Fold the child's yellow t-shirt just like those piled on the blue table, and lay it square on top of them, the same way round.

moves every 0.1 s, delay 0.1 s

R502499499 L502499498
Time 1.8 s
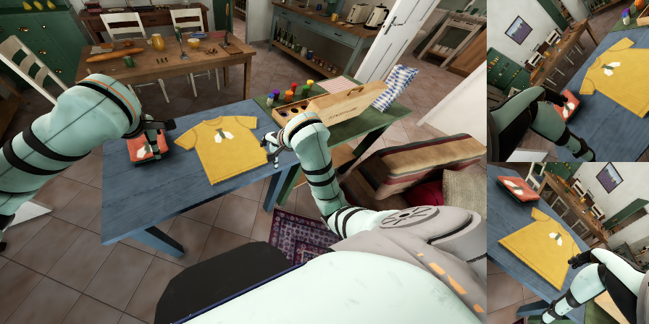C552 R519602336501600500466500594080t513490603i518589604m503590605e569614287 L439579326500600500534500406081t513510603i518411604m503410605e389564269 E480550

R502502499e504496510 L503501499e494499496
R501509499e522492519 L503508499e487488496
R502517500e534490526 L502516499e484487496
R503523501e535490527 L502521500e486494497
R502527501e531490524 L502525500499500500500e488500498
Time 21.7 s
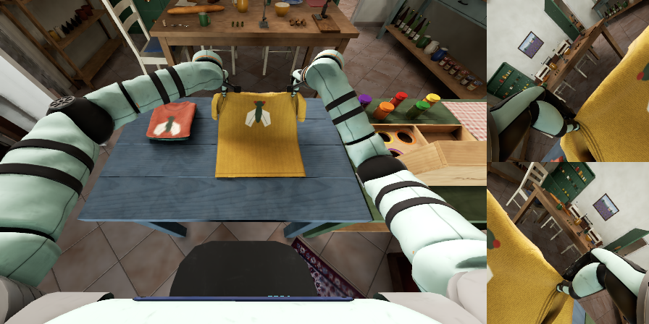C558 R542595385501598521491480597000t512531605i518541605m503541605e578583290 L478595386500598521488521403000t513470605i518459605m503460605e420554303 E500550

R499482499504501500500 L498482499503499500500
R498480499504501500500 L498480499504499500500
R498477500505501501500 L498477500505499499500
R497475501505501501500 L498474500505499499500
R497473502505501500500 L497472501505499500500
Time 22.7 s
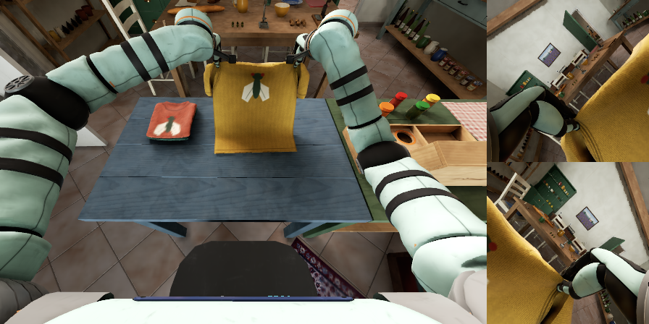C558 R538566390500592540496460591000t512531604i518541605m503541605e575575296 L474566390501592540493540408000t513470605i518459605m503460605e415542303 E500550

R497467502506501501500 L498467502506499499500
R497468502506501501500 L498467502506498499500
R498469502506501501500e491480509 L497468502506498500500
R498470501506502501500e491479509 L497470502506499500500
R498471501505502501500e490481509 L498472501505499499500i496526484
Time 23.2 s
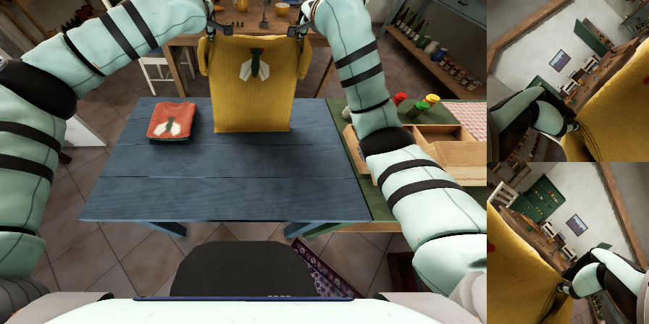C558 R536549392500587550499450587000t512531604i518541605m503541605e573566300 L472548393501587550496550413000t513470605i518459605m503459605e415536303 E500550

R498473501505501501500e488482508 L499474501505499499500e501492501
R499476502505501501500 L499475502505499500500
R499477501504501500500 L499477501504499500500
R499481500503500500500 L500481500503499499500
R500484500503500501500 L500484500503499499500
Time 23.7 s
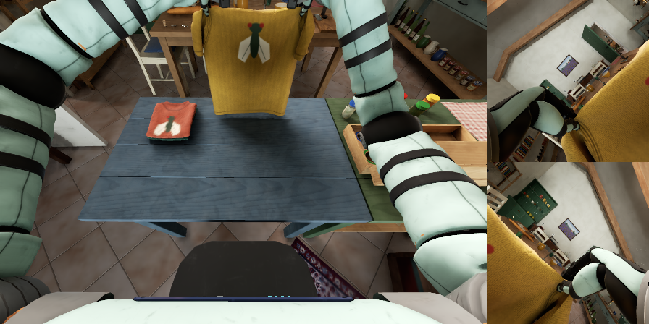C558 R534535394500583556500444583000t512531604i518541605m503541605e570559302 L471535395501583556499556417000t513470605i518459605m503459605e416531302 E500550

R501491499 L501490499
R501496498
R501499498501500500500
hold
hold
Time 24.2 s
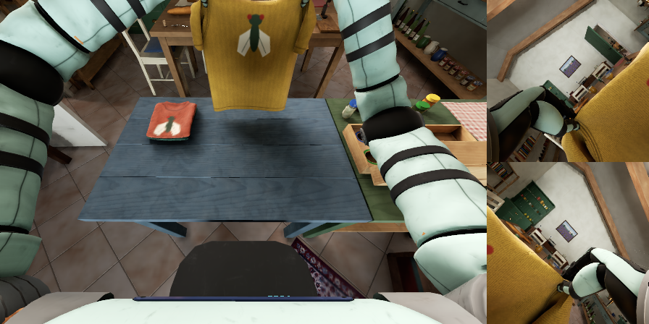C558 R534533395500581558501442581000t512531604i518541605m503541605e570558302 L471533395501582557499557418000t513470605i518459605m503459605e417530302 E500550

hold
hold
hold
hold
hold
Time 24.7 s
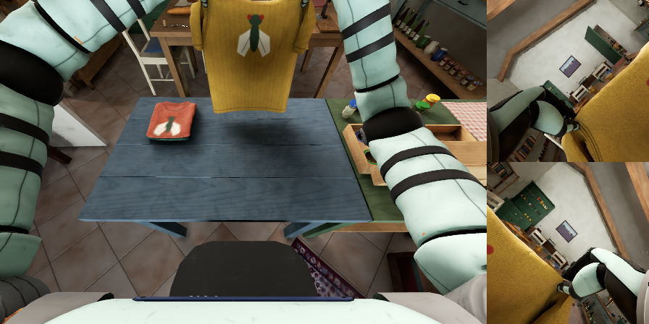C558 R534533395500581558501442581000t511531604i518541605m503541605e570558302 L471533395501582557499557418000t513470605i518459605m503459605e417530302 E500550

hold
hold
hold
hold
hold
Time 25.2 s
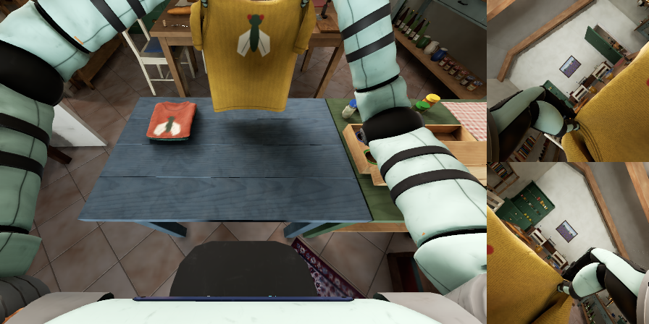C558 R534533395500581558501442581000t511531604i518541605m503541605e570558302 L471533395501582557499557418000t513470605i518459605m503459605e417530302 E500550

hold
hold
hold
hold
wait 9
R502505492 L501505493
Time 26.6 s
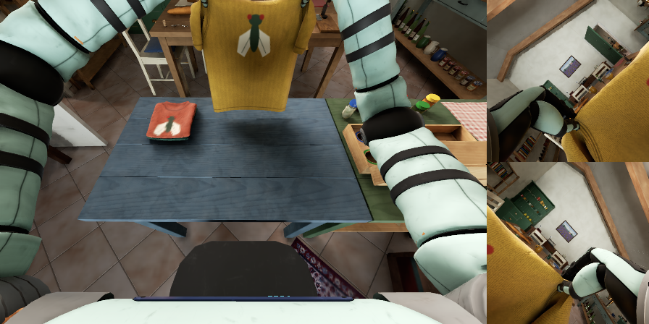C558 R534533395500581558501442581000t511531604i518541605m503541606e570558302 L471533395501582557499557418000t513470605i518459605m503459605e417530302 E500550

R502511487499501500500 L501512488
R502514486 L502515485
R501514485 L501515484
R501515483 L502515484500500501500
R502516482499500500500 L502516483
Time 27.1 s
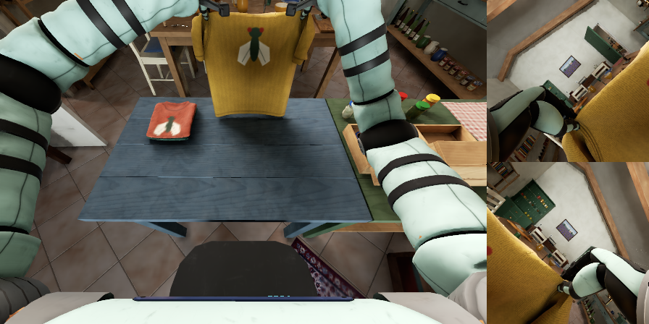C558 R534540389501582558501442582000t511531604i518541605m503541606e572567299 L471540389501582558499558418000t513470605i518459605m503459605e411535301 E500550

R502516481498499500500 L501517481499500501500e488509496
R501517480498499499500 L501516480499501501500
R501517479499499499500 L501516479498502501500
R501516478498498499500 L501516478498502502500
R501517478498497499500e505511492 L501517477498502502500
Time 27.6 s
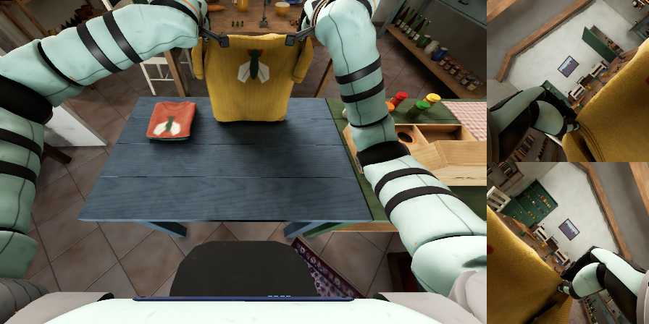C558 R534549378501583556499444583000t511531604i518541605m503541606e575578294 L470550379501582557496557418000t513470605i518459605m503459605e405539299 E500550

R502518477498497498500 L502517477498503502500
R502518476498497498500 L502517477497503502500
R501519476497497499500 L501518476497502502500
R501519477497498499500 L501519476498502501500
R501519477497498498500 L501519477498503501500
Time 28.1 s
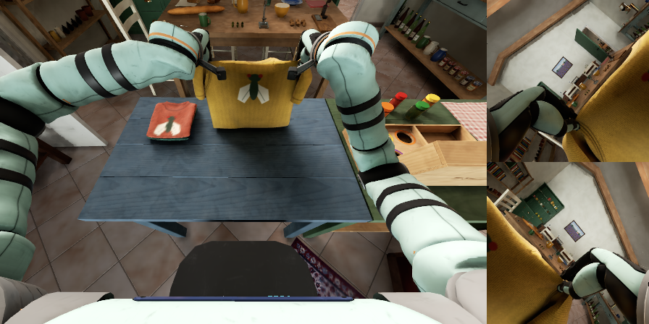C558 R534560366500585553493447585000t511531604i518541605m503541606e580587287 L470560367500584554490553416000t513470605i518459605m503460605e399544296 E500550

R501520477497497498500 L501519477497503502500e489506493
R501520477498497499500 L502519476497502502500
R501520477498498499500 L502518477497502502500
R501519477497498499500 L502519477497502502500
R501518478497497499500 L501519478497502501500
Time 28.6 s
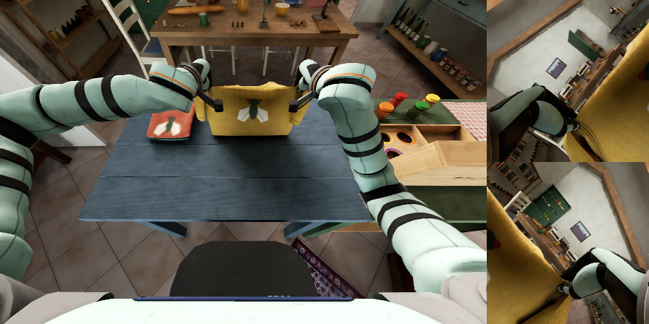C558 R534571354501587550488450586000t511531604i518541605m503541606e583596278 L470571355501587550485549414000t513470605i518459605m503460605e395548293 E500550

R501518479497497499500 L501518479497502501500
R501518480497498499500 L502517479498502502500
R502517481497498499500 L502516480498502502500
R502516482497498499500e504505492 L501516482497502501500
R501515482497498499500 L501515483497502501500e492504493
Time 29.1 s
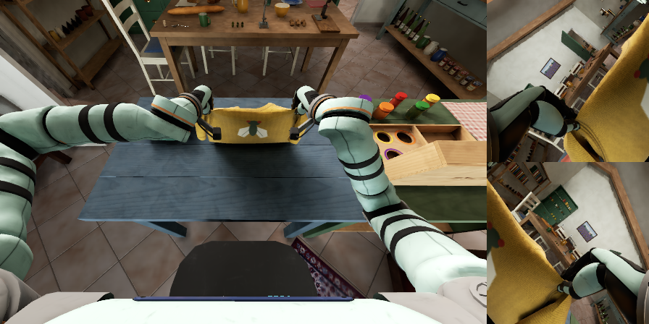C558 R534580344500589546483455588000t511531604i518541605m503541606e586601271 L470580345500588547481546413000t513470605i518459605m503460605e393552291 E500550

R501514484498498499500 L502514483497502501500e493503494
R501513485498498499500 L502512484498502501500
R502512486498498499500 L502511485498502501500
R502511487498498499500 L501511487498502501500
R502510489498499499500 L501510488498501501500
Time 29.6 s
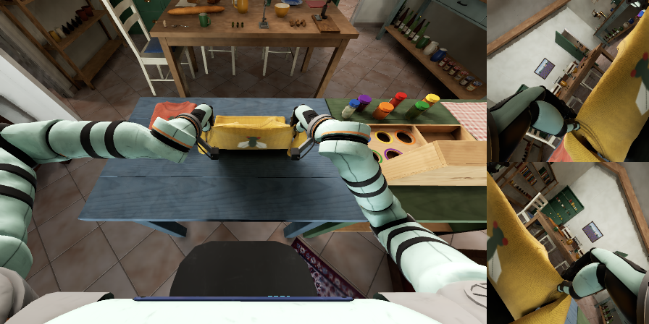C558 R534588336500590543479458588000t511531604i518541605m503541606e589604263 L470589337501590543476542412000t513470605i518459605m503460605e391556290 E500550

R501508490498499500500 L502507490498501501500
R501504494499499500500 L502504493
hold
hold
hold
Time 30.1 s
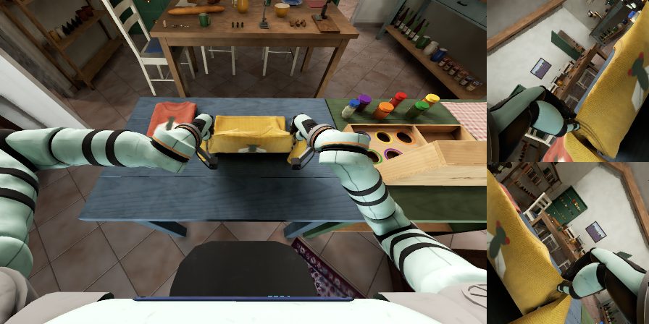C558 R534592332501591541477461589000t511531604i518541605m503541606e590606260 L470592333501591541474539412000t513470605i518459605m503460605e390558289 E500550

hold
hold
R502500499
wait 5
R501502495 L502502494
R501506490501500500500 L502506490501500500500
R501508487 L502508487
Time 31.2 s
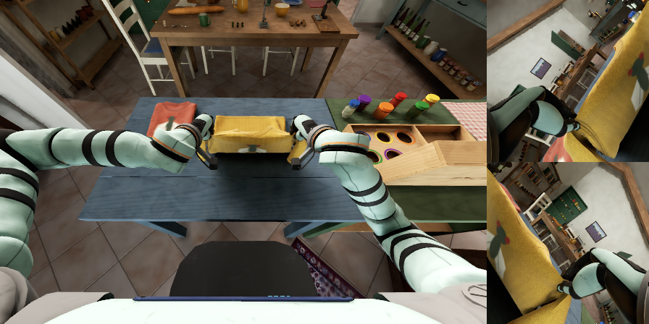C558 R534593331501591541477461589000t511531604i518541605m503541606e591607258 L470593332501591541474540412000t513470605i518459605m503460605e390560288 E500550

R502509486501500500500 L501509486501500501500
R502511485501500500500 L501510485502500501500
R501512484502500500500 L502512483e496509494
R501513483 L502513482501499500500e496510494
R501514482501500500500 L502514481501499500500e496512492
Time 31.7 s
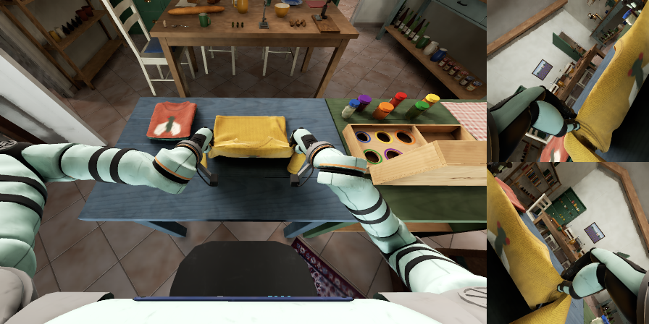C558 R534598325501590543477458588000t511531604i518541605m503541606e593609250 L470598326500590543474542413000t513470605i518459605m503460605e390565287 E500550

R501515481502500500500 L502514480502500500500e495513490
R501516481502499500500e497507478 L502515480e495513490
R499516481502499501500e458529452 L502516480502500500500e496513490
R499516481502499501500e412540427 L501516480
R502516480e386524422 L500515480501500501500
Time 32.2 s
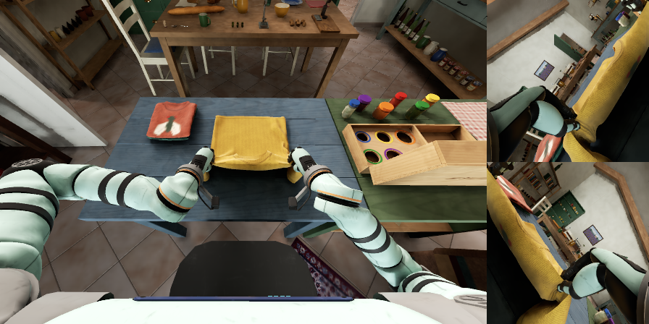C558 R533607315500589546477455586000t511531604i518541605m503541606e588615231 L470607316501589546475545414000t513470605i518459605m503460605e390575282 E500550

R503516481502501499500e389501435 L501514481502500500500
R503515483e424488456 L502513482502500500500
R503514484502501499500e469489473 L502513483
R503513485e501493482 L503512485501500500500
R503511486501500500500e515497488 L503510486
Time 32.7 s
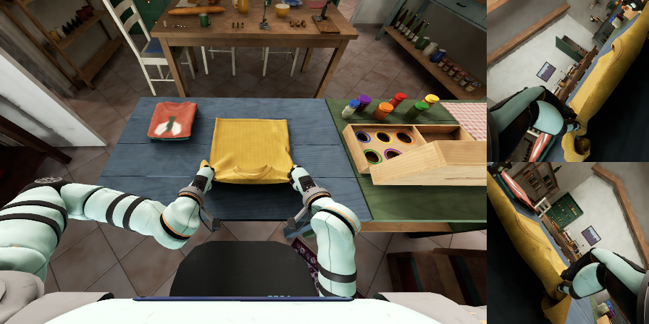C558 R534616305501587549477453585000t511531604i518541605m503541606e549616194 L470616306501587549475547416000t513470605i518459605m503460605e392586276 E500550

R502509487501500500500e514497492 L502508487501500500500
R501508489e509498495 L501507489
R500504493 L500504494
L501501497
hold
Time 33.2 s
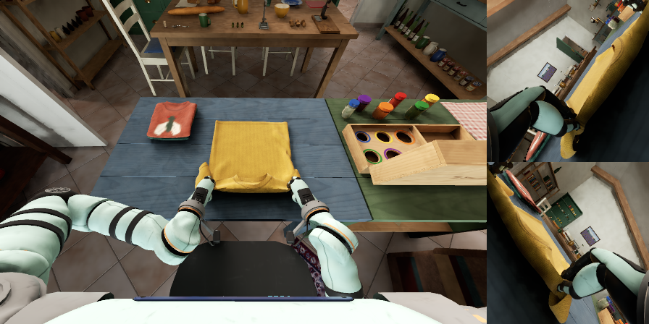C558 R533620300501587550477452585000t511531604i518541605m503541606e555614189 L470620301501587550475549416000t513470605i518459605m503460605e392589273 E500550

hold
L501499499
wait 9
Rt506531484i497480489m501491494 Lt504467482i497520488m501508494
Rt503509496i499500499m500507499 Lt501489495i499499499m500492499
Rt502484501i500522501m499524501 Lt499514500i500479501m500476501
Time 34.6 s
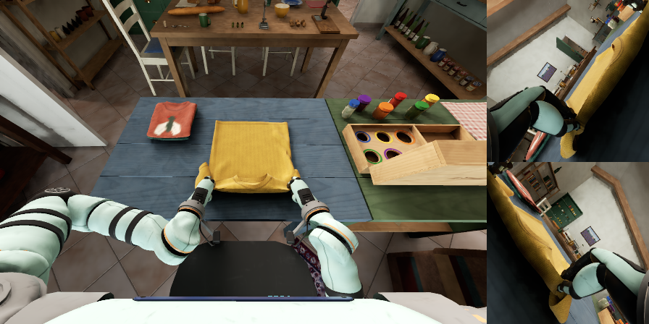C558 R533620300501587550477452585000t511531604i518541605m504542606e555614189 L470620301501587550475548416000t513470605i518458605m503460605e392589273 E500550

Rt502476500i500528500m498527500 Lt499523500i500474500m500474500
Rt502473500i499526498m499521499 Lt500526500i499475499m500479500
Rt500486500i499514499 Lt500514500i500487499
Rt500496500i500504500 Lt500504500
Lm500499500
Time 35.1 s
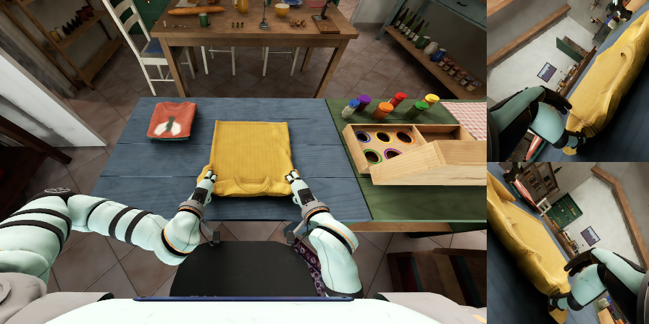C558 R533620300501587550477452585049t513508604i517570605m503569605e555614189 L470620301501587550475548416048t513491604i518430605m503431605e392589273 E500550

Rm500500501
Li500501500
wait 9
R501501499 L502500499
R502501500 L502500500
hold
R501500499
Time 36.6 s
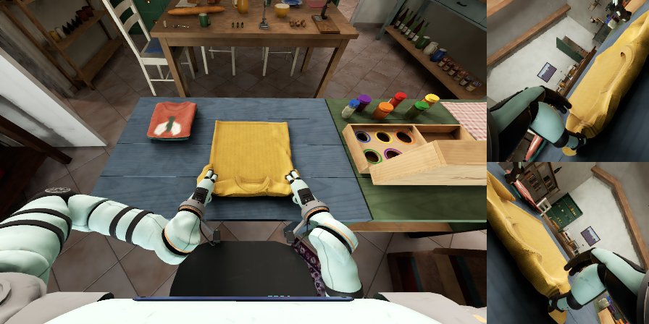C558 R533620300501587549477452585049t513508605i518570605m503570606e555614189 L470620301501587550475548416049t512491605i518430605m503430605e392589273 E500550

hold
hold
R502497499501500500500 L502496498e491504482
R502489499e495494507 L503488498501500500500e490518448
R501480498e495487507 L502479498e495519428
R501476497e495484508 L501476497e505514424
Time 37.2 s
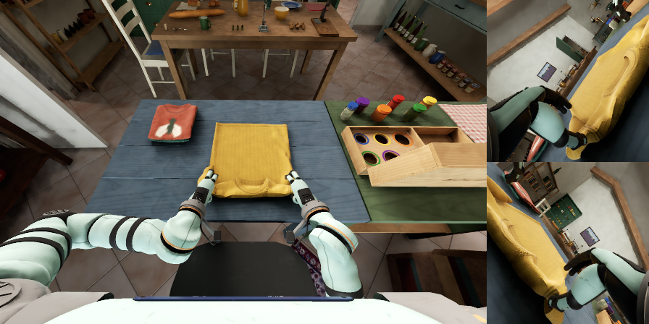C557 R534619302501587550477451584049t513508605i518570605m503570606e555616190 L470620303501587549475548416048t513491605i518431605m503430605e391598264 E500550

R501479498e494484508 L501478498e516510427
R502484500e495484508 L501482499e524506432
R502491500e495490507 L501491500e530507439
Le526508456
R501501499
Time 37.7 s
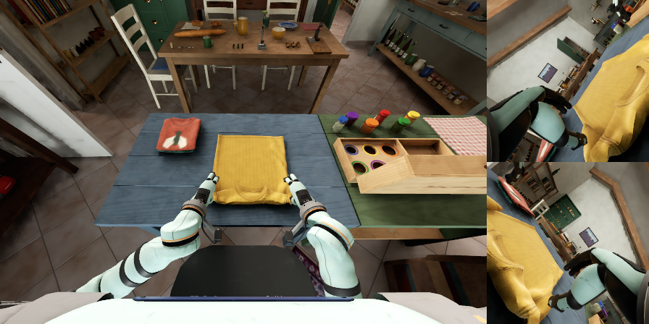C555 R534622307501587550477451584049t513508605i518570605m503570606e556617197 L470622308501587550475548416048t513491605i518431605m503430605e407618227 E500550

hold
hold
hold
R500500502498499500500t500504500i500495500m500495500 L503499501498501501500t500496500i500505500m500505500
R498500505496497499500e501509524 L504500504496503502500
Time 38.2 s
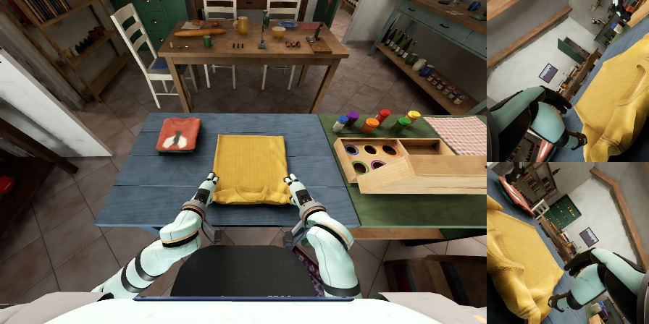C555 R534622307501587550477452584049t513508605i518570605m503570606e556617196 L470622308501587550475548416048t513491605i518431605m503430605e407618225 E500550

R498501507494497499500t500504500i500495500m500494500e505510529 L504501507495504502500t500496500i500505500m500505500
R498501508494497499500t500504500i500495500m500494500e504510531 L505501508494504502500t500496500i500505500m500505500
R496501508493496498500t500504500i500495500m500494500e506509533 L506501508493504502500t500496500i500505500m500505500
R496502507492495498500t500504500i500495500m500494500e508508536 L507502507492504502500t500496500i500505500m500505500e503500519
R496503507492495499500t499505500i500495500m500494500e509507537 L507503507492505502500t500495500i500505500m500505500e503500519
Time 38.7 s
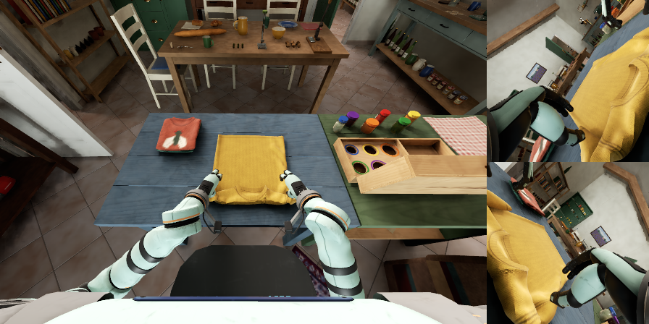C555 R531623312500593538468464588032t513515605i518561605m503560606e563622211 L473624313501593538466536413033t513485605i518440605m503439605e410619235 E500550

R495505507492495498500t499505500i500495500m500494500e510506538 L507504506492505502500t500495500i500505500m500505500e501499521
R495505506491495498500t500505500i500495500m500494500e510503537 L507505506491505502500t500495500i500505500m500505500
R495506505491495499500t500505500i500494500m500494500e509501535 L507506505491505502500t500495500i500505500m500505500
R494507503491495500500t500506500i500494500m500494500e509499533 L507507503491505501500t500494500i500505500m500505500
R494508502491495499500t500506500i500494500m500494500e508499532 L508507502490506501500t500494500i500505500m500505500
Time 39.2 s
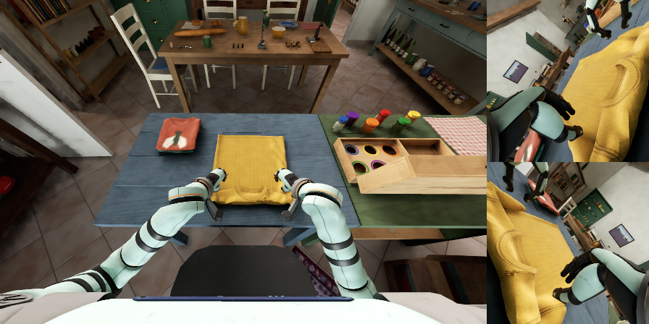C555 R528626315500597523460479589018t513521605i518553606m503552606e569623224 L476627315500597524457521412020t513478605i518446605m503446605e412619243 E500550

R495509501491495499500t500506500i500495500e502499528 L508509501490505501500t500494500i500505500m500505500
R495511501491495500500t500506500i500496500 L507511501491505501500t500494500i500504500m500505500
R496512501492496500500i500499499m500499499 L507511501493504500500t500498500i500502500m500501500
R497512501493497500500t500508497i499495498m501498498 L506511500493503500500t501489496i499507497m500504498
R498513499494498500500t500503500i500499500m501500500 L505512498494502501500t500497500i500501500m500501500
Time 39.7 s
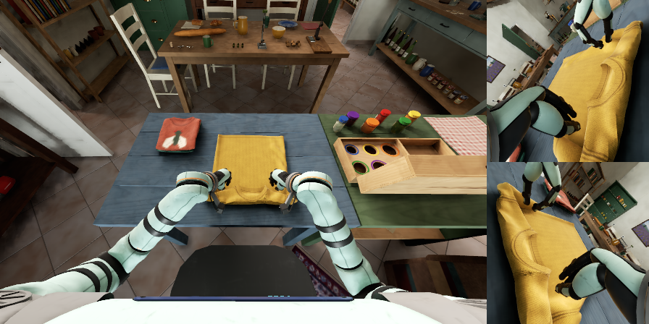C555 R524633315500600507452494588004t513530605i518547605m503546605e572622234 L479633316500600507449506414006t513471605i518452605m503452605e414618249 E500550

R499513498496499500500t500501500m500501500 L504513497496501501500t500492497i500505498m500503499
R499514497497500500500i500502501 L503514496497500500500t501487495i500508497m500504498
R500513496498500501500i500501500 L502512496t499502501i500498501m500499501
R501507497499500501500 L501507497499500500500m500498501
R501502498 Lt500505502
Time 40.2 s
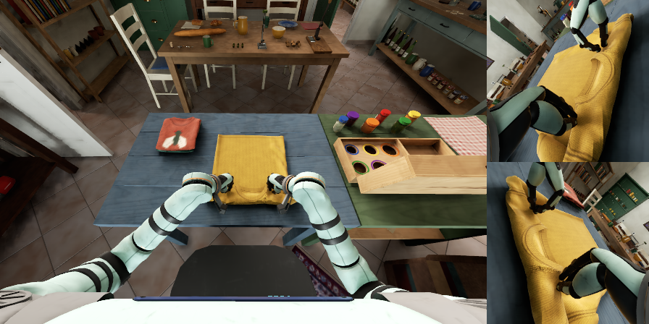C555 R523640314499600500451500587002t513532604i518547605m503547605e572622234 L480640315500600500448500414000t512466604i518454605m503454605e415618249 E500550

hold
hold
R501499496 L501499496
R501499493 L501499493
R501500491 L501500490
R501500489 L501500489
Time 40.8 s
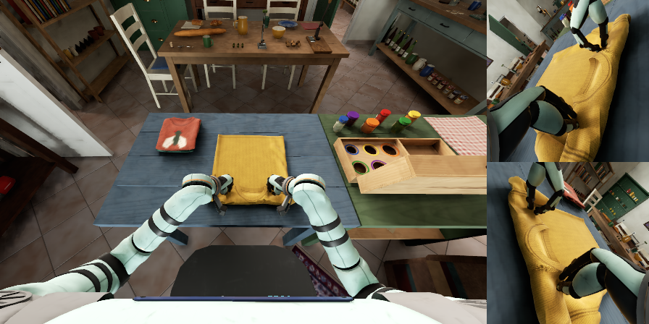C555 R523640313499600500451500587002t513532604i518547605m503547605e572622233 L480640314500600500448500414002t513468605i518453606m503453605e415618248 E500550

R501500488 L501499488
R501500488 L501499487500499500500
R501500487500500499500 L501500487
R501500487 L502500488
R501500488 L501500488
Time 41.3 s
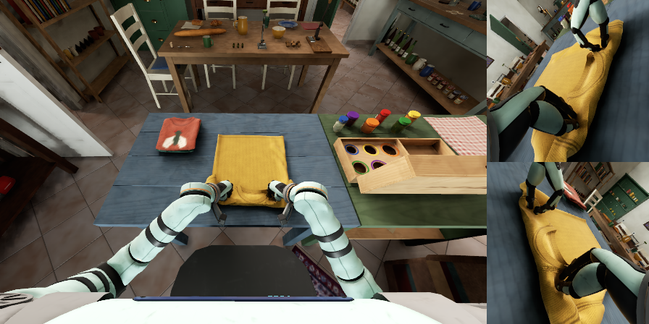C555 R523640306500600500451500587002t513532604i518547605m503547605e572622226 L480640307500600500449500414002t513468605i518453606m503453605e414619242 E500550

R501500490 L501499489
R501500491 L501500490
R501500492 L501500492
hold
hold
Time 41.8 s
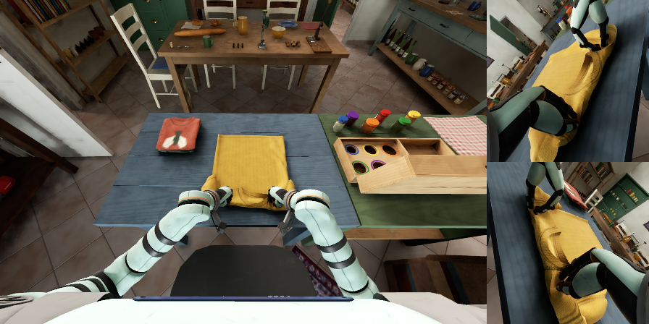C555 R523640302500600500451500587002t513532604i518547605m503547605e573622223 L480640302500600500449500414002t513468605i518453606m503453605e414620239 E500550

hold
hold
L502495499
L502490500
L502489502
L503491504
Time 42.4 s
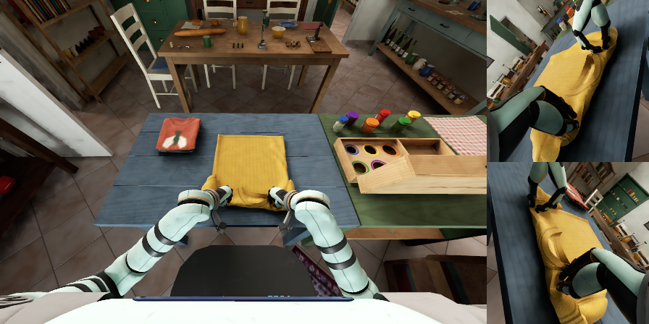C555 R523640302500600500451500587002t513532604i518547605m503547605e573622223 L480638303500600500449500414002t513468605i518453606m503453605e415620240 E500550

L503494507
L503498511
L503499515
L503499517
L503500515
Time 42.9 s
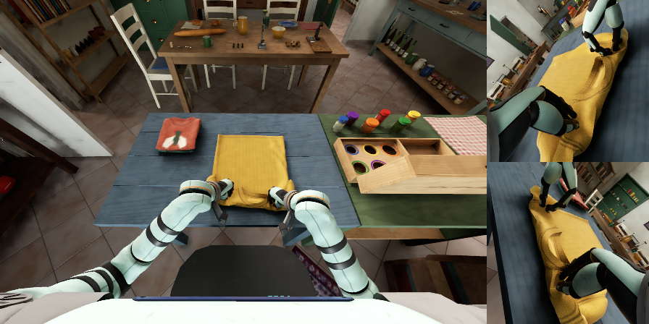C555 R523640302500600500451500587002t513532604i518547605m503547605e573622223 L481636308500600500449500414002t513468605i518453606m503453605e417620245 E500550

L502502512
L502506508
L501510505
L501510503
L501509501
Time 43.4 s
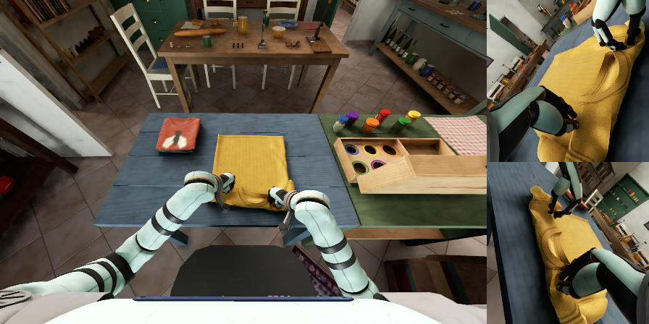C555 R523640302500600500451500587002t513532604i518547605m503547605e573622222 L482639315500600500449500414002t513468605i518453606m503453605e417619249 E500550

L501506500
hold
hold
L501499496
L501499493
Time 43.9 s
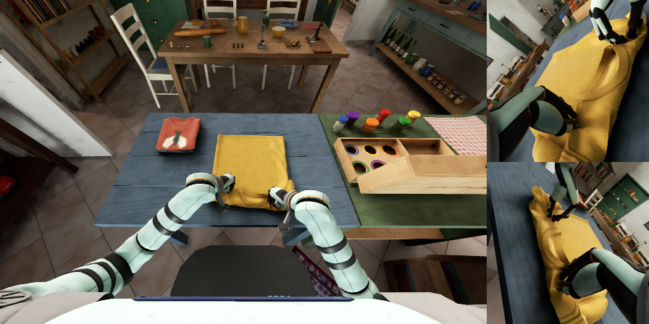C555 R523640302500600500451500587002t513532604i518547605m503547605e573622222 L482642316500600500449500414002t513468605i518453606m503453605e417619249 E500550

L501499490
L501499489
L500499488
L500500487
L500500487
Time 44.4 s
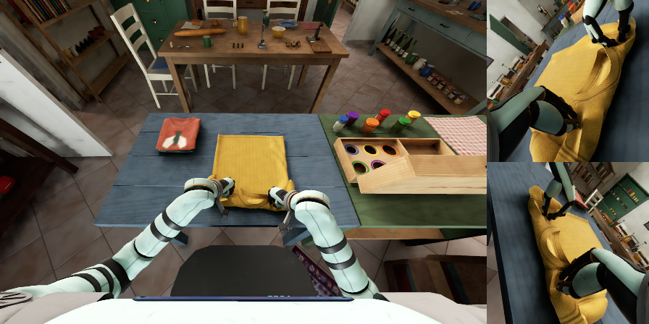C555 R523640302500600500451500587002t513532604i518547605m503547605e573622222 L481641310500600500449500414002t513468605i518453606m503453605e416620244 E500550

L500499488
L500500488
L501499489
L501499490
L501500492
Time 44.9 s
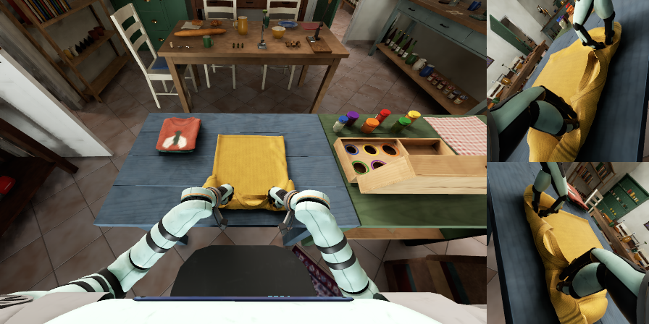C555 R523640302500600500451500587002t513532604i518547605m503547605e573622223 L481641305500600500449500414002t513468605i518453606m503453605e415620240 E500550

L501500495
hold
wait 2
R502500498
R502500495 L501500496501501500500
R501500493 L500500492
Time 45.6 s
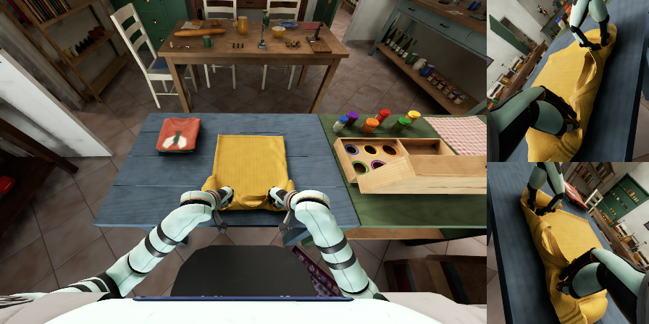C555 R523640302500600500451500587002t513532604i518547605m503547605e573622222 L481641303500600500449500414002t513468605i518453606m503453605e415620239 E500550

R501500491500499500500 L500499490
R502501489 L500499489500501500500
R502501488500499501500 L501500487
R502501488 L501500486500501500500
R502501487500499500500 L500500487500502500500
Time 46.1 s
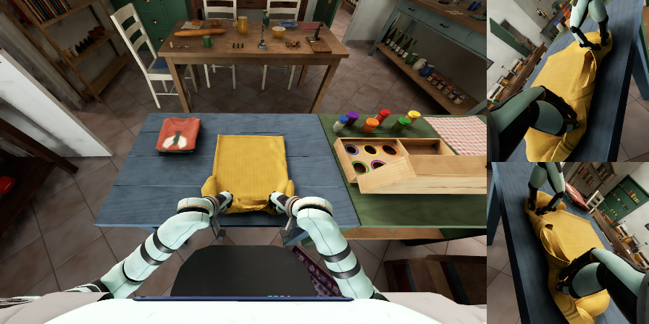C555 R523640297500600500450500587002t513532604i518547605m503547605e574621218 L480641298500600501448501415002t513468605i518453606m503453605e413620235 E500550

R501501486500498500500 L500500486
R501501486500498500500 L500500486500502501500
R502501486500498500500 L500500486500502501500
R502500487500498500500 L500499486499502500500
R501500487500498500500 L501499487499502500500
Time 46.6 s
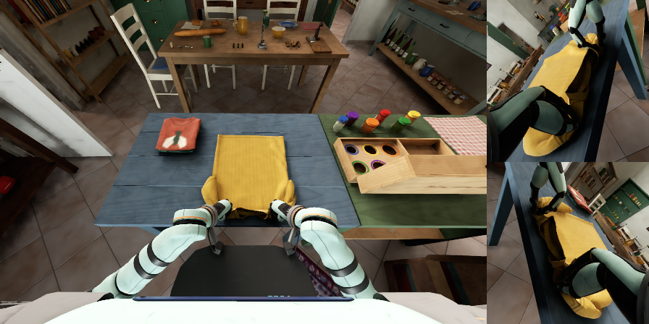C555 R523641290500600500447500585002t513532604i518547605m503547605e577619212 L480641291500600501445501417002t513468605i518453606m503453605e411619229 E500550

R501501488500498501500 L501500488500502500500
R501501489500498501500 L501500488500502500500e488495499
R502501490500498500500 L501499489500502500500
R502500491500498500500 L501499491500502500500
R501500492 L501500492500502500500
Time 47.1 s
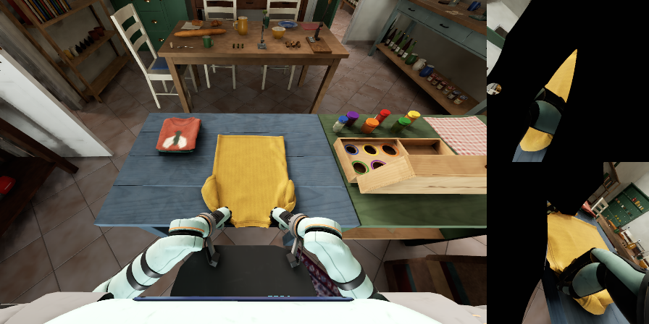C555 R524641284500600500444500583002t513532604i518547605m503547605e580617206 L479641285500600500441501419002t513468605i518453606m503453605e408618226 E500550

R501500493500499500500 L501500493
hold
hold
hold
hold
R502498500500499500500t500494500i500506500m500506500 L501497500500501501500
